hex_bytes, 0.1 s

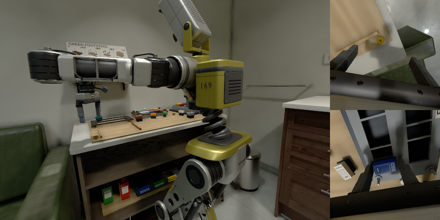R 213 198 1250, 0 100 0, 84 0 55, 53. L -370 148 704, 0 100 0, -17 0 -99, 110. Base. Camera 1075, -1 18 98, 100 4 0

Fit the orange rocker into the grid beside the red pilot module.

7FF8017AF800800800855800800800800800800000800800800
